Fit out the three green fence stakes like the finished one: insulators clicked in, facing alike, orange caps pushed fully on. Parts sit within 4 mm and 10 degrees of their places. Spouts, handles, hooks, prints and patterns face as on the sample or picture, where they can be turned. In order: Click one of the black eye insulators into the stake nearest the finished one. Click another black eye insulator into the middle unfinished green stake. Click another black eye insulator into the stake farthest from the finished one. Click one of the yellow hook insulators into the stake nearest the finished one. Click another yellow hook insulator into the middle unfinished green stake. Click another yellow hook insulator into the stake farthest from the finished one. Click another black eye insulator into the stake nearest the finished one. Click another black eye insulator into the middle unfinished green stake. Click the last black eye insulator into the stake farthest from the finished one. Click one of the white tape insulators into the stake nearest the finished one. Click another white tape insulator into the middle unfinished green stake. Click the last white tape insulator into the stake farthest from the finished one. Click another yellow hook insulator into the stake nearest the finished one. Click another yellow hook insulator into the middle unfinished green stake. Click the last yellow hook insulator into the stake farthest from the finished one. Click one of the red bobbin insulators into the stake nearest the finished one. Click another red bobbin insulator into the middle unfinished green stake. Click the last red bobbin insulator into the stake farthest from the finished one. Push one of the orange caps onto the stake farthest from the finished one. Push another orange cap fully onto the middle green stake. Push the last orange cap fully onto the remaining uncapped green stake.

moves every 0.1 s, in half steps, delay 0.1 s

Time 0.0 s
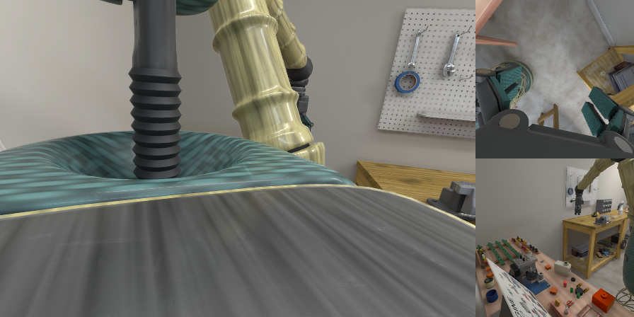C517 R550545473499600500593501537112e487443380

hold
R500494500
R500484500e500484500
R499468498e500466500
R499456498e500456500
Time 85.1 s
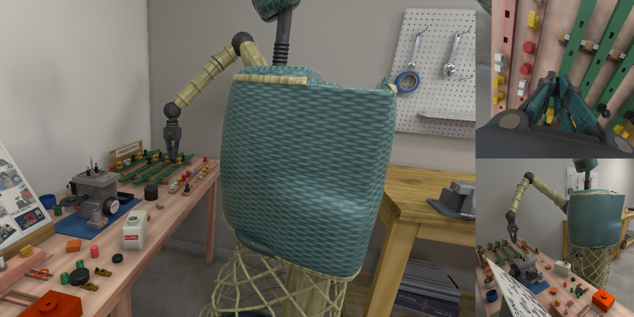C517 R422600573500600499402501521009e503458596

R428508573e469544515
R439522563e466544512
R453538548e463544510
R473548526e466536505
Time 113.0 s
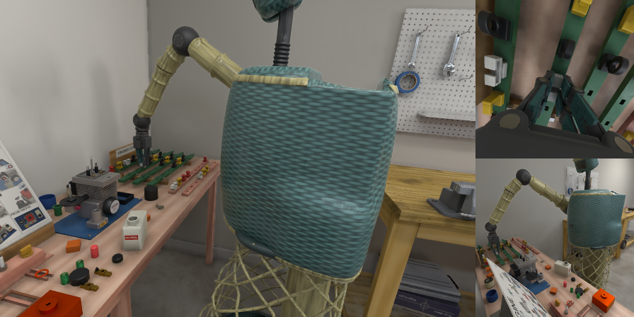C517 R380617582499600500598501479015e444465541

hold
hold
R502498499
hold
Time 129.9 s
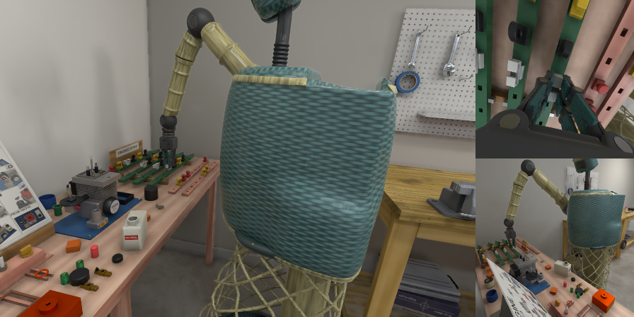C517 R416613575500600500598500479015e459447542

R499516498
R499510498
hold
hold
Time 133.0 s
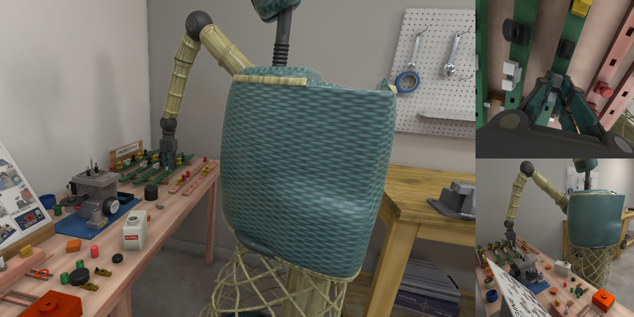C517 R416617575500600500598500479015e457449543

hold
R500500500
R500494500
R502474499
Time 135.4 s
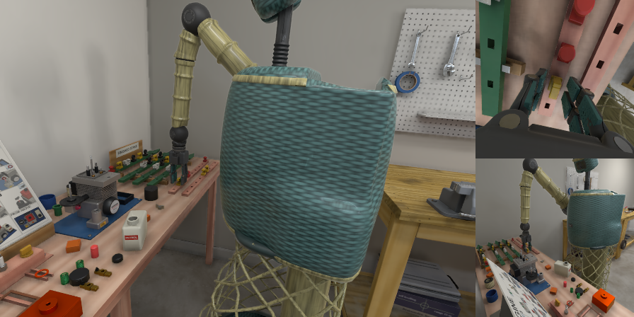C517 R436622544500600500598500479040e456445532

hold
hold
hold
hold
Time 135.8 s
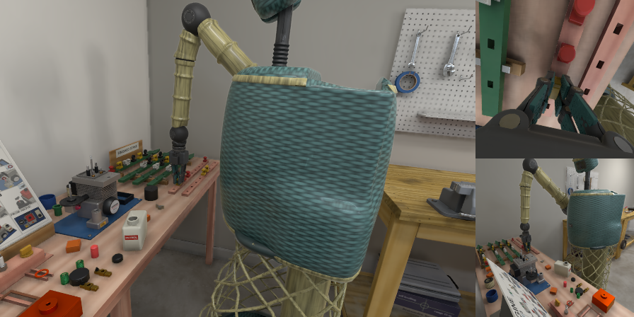C517 R436622544500600500598500479013e456446532

hold
R499494498
R499474498
R500448500
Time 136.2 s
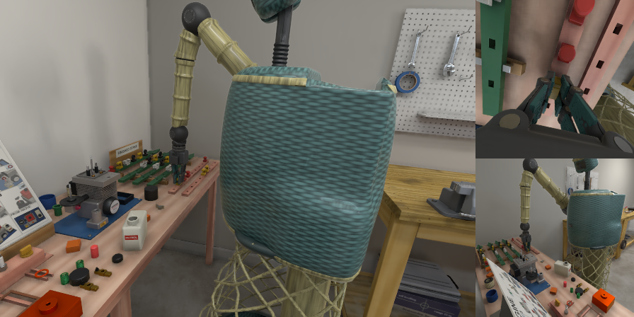C517 R436621544500600500598500479012e456445531

R494422502
R479412507
R449426519e535462465
R421452529e506490479
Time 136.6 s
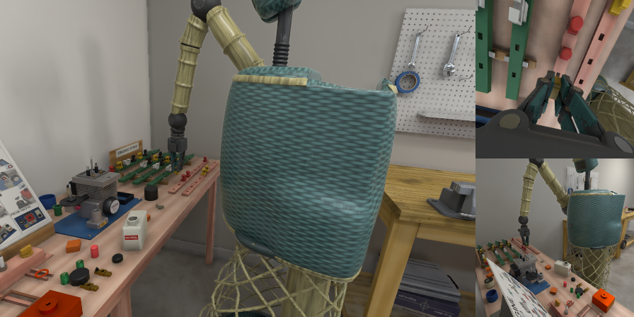C517 R433604545499600500598501479012e466434524

R405478536e480514492
R401496538e465530501
R400500536e460536505
R398500536e460538505
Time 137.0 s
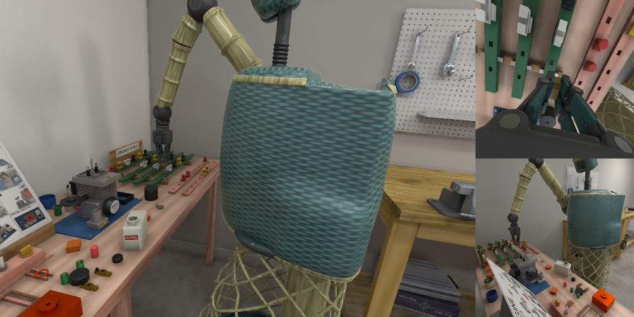C517 R413600553501600499598499479012e463436522

R398500536e460542507
R400502536e461544511
R400504536e458548514
R406512534e456552515
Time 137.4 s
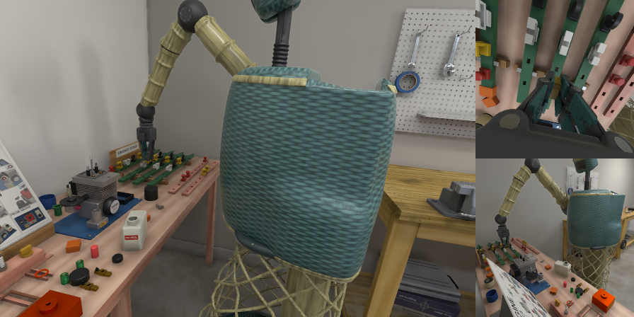C517 R391600561501600500598499479012e454445523

R427530527e457556517
R451546519e463554517
R475548508e473542515
R492540503
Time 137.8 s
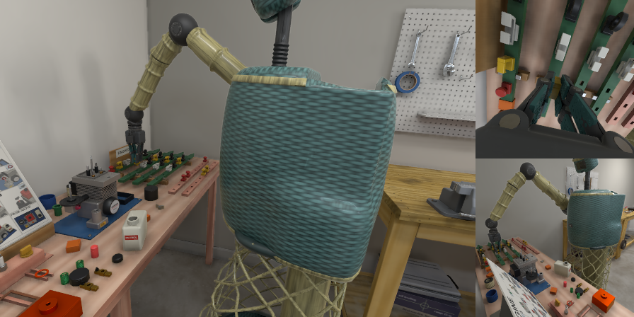C517 R376608566501600500598499479012e445457526

R502524499
R502512499
hold
R500502500
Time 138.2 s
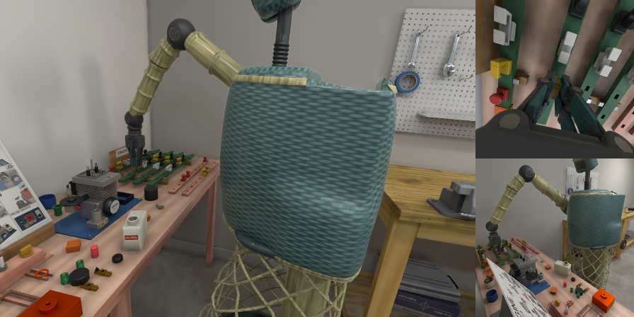C517 R376613566500600500598500479012e442461528

hold
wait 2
R502502499
R503504501
R501508502
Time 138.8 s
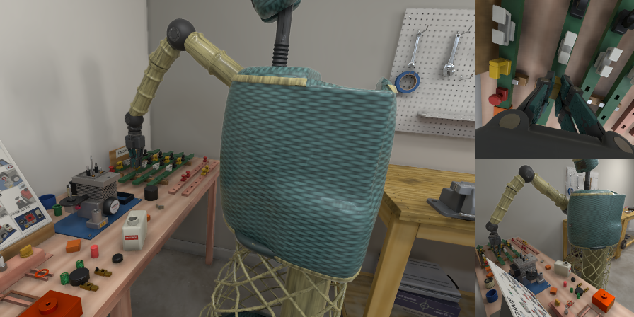C517 R376613567500600500598500479012e442461528

R500510500500498500509
R499514498
R500516500
R500510500
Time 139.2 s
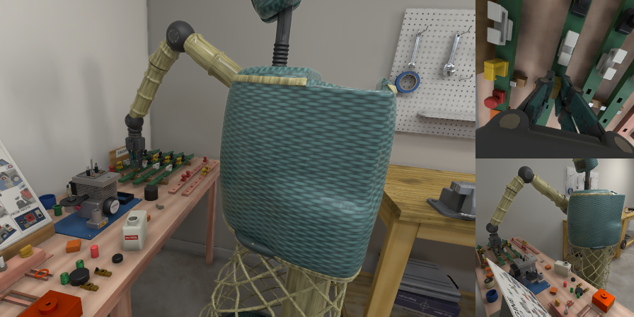C517 R376616567500600500598500480013e441463529

hold
hold
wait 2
R501516497
R501528497
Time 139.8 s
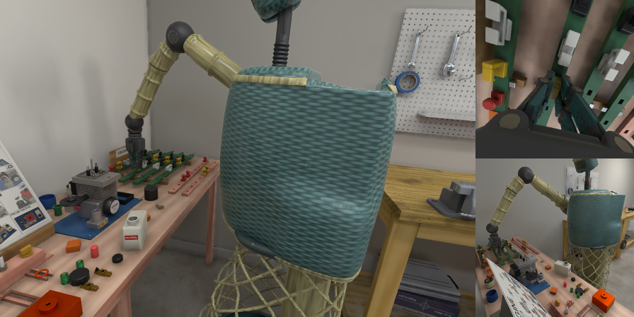C517 R376616567500600500598500480013e441463529

R502540499
R502548499
R502550499
R502546499
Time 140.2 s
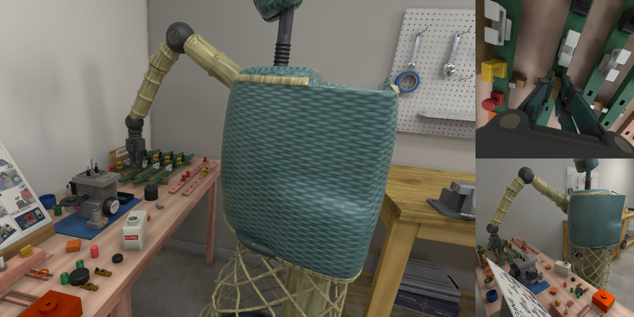C517 R376617567499600501598501480013e440464529

R502522499
R502500499
R501494497
hold
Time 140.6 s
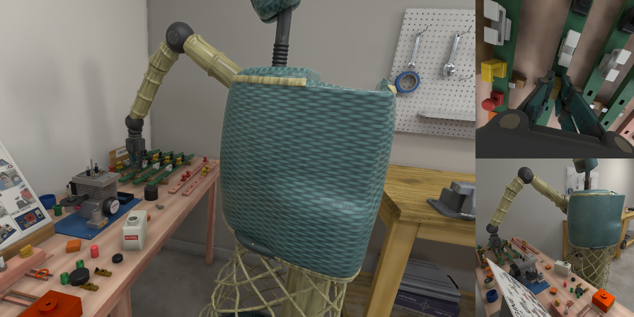C517 R376617567500600500598500480013e441463529

hold
R501498497
hold
hold
hold
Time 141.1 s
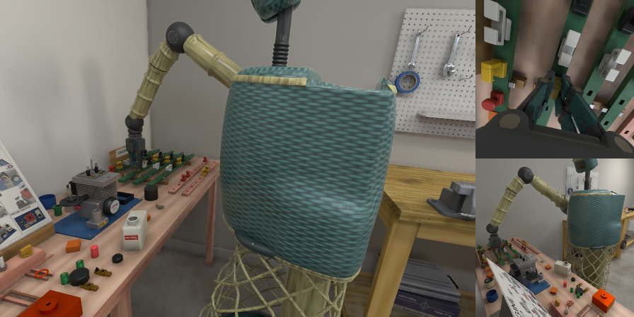C517 R376617567500600500598500480013e441463529

R500498500
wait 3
R500500500500500500527
hold
hold
R499500498
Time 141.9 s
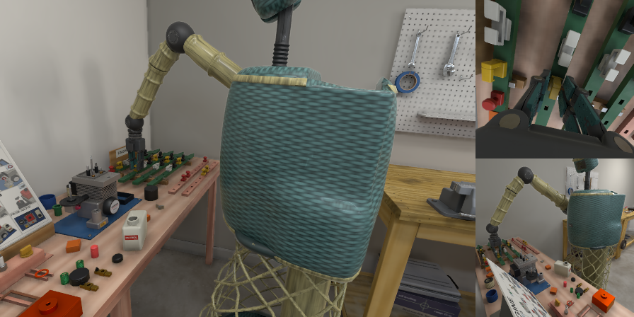C517 R376616567500600500598500480038e441463530

R501494497
R502472499
R509450501
R532442506
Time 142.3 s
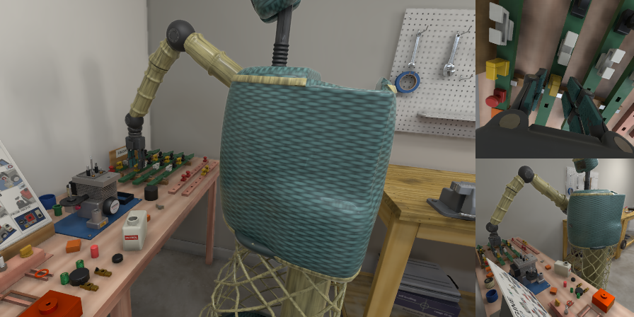C517 R376613567500600500598500480040e442462529

R561450511
R584470516
R597488520
R601498519
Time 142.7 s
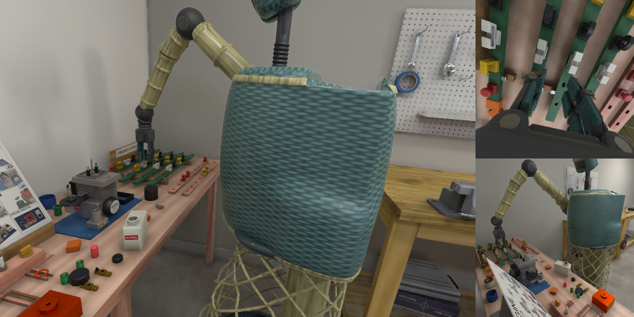C517 R391604570499600500598501480040e451450530

R603500518
R604500520501502497500
R604498520
R601500519
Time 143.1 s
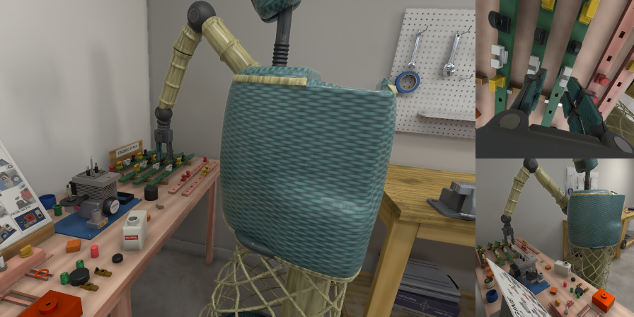C517 R413604574500600500598500480040e460442536

R602500520
R604500520
R602498520
R601500519
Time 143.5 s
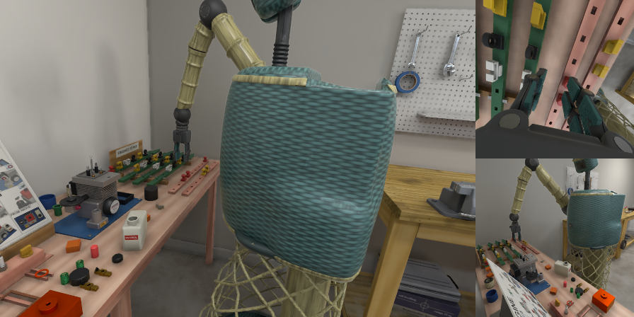C517 R433604578500600500598500480040e471436543

R601506519
R595520519
R584538516
R552556510
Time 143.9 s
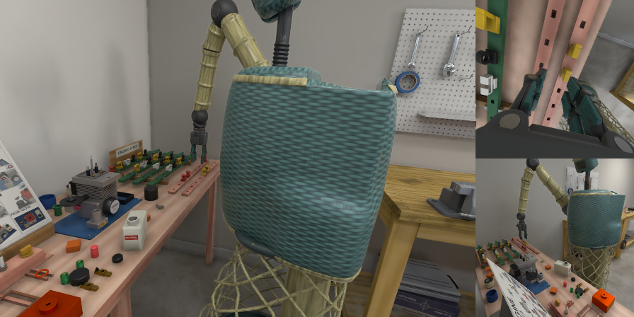C517 R457607582500600500598500480040e482434553

R520566504
R502558499
R499542498500500500500
R500522500
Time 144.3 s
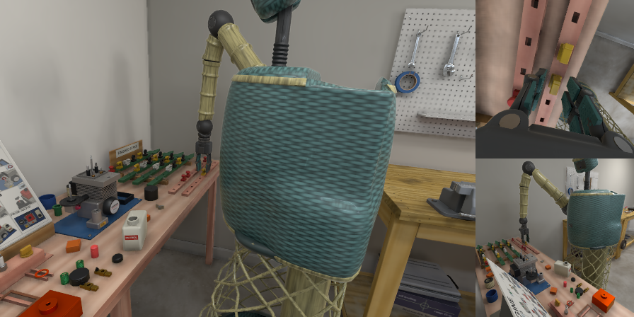C517 R462620583500600500598500480040e478443563

R500510500
hold
hold
R500500500
